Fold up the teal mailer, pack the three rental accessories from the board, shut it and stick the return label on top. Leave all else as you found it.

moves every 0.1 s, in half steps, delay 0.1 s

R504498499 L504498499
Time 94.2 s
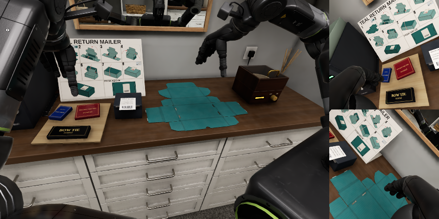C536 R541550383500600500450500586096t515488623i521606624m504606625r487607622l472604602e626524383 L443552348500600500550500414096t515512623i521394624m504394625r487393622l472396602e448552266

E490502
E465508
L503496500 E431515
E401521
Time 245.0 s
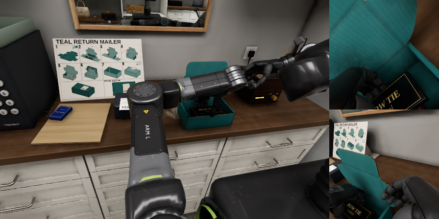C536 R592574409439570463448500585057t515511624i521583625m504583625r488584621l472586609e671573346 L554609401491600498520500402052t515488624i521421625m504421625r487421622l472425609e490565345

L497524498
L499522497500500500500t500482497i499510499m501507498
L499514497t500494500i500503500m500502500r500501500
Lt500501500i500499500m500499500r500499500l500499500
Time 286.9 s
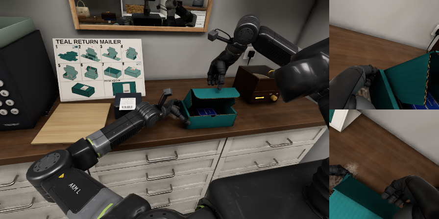C536 R555576402496596473484526595061t515508624i521585626m504585625r488586621l474585610e630553366 L529611399586550514516500401096t514521618i522381617m504383620r488388619l472392599e439598310

Rt500501500i501500500
Rt500499500i500501500m500501500l499503499
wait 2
R501512487502500501500
R499528477506500501500
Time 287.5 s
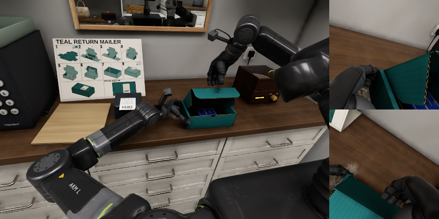C536 R555576402496596473484526595061t515509624i521585626m504585625r488586621l474584611e630553366 L529611399586550514516500401096t514521618i522381617m504383620r488388619l472392599e439598310

R499540469511500501500
R500538472512500502500t500502500i500498500m500498500r500497500l499504499e527518497
R501532482519500504500t500504500i500499500m500499500l499501499e528514495
R501526494525500505500t501511500i500495500m500497500r500495500l499498499e526510494
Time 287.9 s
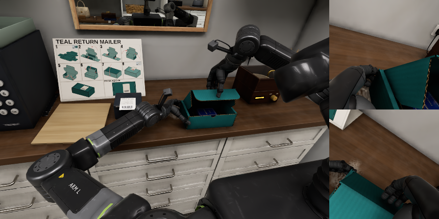C536 R555583397494598480484519597060t514509624i521584626m504584625r488584621l474585610e635557365 L529611399586550514516500401096t514521618i522381617m504383620r488388619l472392599e439598310

R500520500529500505500l499497499
R500514500529500505500t501508500i500497500m500497500r500497500
R500512500528500504500t500507499i500497499m500496499r500496500l499497499
R500510500523500504500m500496499r500496500
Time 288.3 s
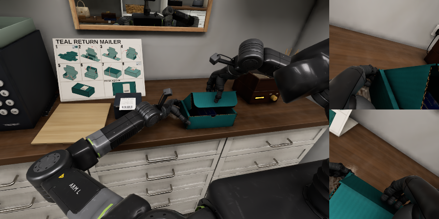C536 R554586398492600497484502599052t515514625i521581626m504582625r488580621l473581610e639558364 L529611399586550514516500401096t514521618i522381617m504383620r488388619l472392599e439598310

R500506500514500503500t500506499i500497500m500496500r500496500l500497500
R500502500506500501500t501506499m500497500r500496500l500497500
Rt501507499i500498500r500499500
Ri500498500m500497500
